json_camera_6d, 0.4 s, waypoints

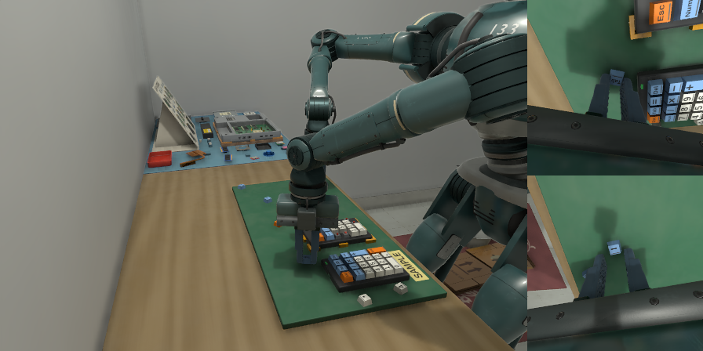R 145 17 1029, 1 91 41, -93 16 -33, 25. L 84 156 705, 2 95 32, 99 3 -15, 16. Base. Camera 447, -3 -93 -37
{"right": {"position": [0.145, 0.017, 1.029], "rotation": [0.362, 0.378, -0.852, -0.932, 0.157, -0.326], "gripper": 0.025}, "left": {"position": [0.084, 0.156, 0.705], "rotation": [0.154, -0.322, 0.934, 0.988, 0.028, -0.153], "gripper": 0.016}, "base": [0.000, 0.000, 0.000]}

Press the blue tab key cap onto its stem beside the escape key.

{"right": {"position": [0.145, 0.017, 1.029], "rotation": [0.362, 0.378, -0.852, -0.932, 0.157, -0.326], "gripper": 0.025}, "left": {"position": [0.095, 0.112, 0.736], "rotation": [0.659, -0.254, 0.708, 0.752, 0.216, -0.622], "gripper": 0.011}, "base": [0.000, 0.000, 0.000]}
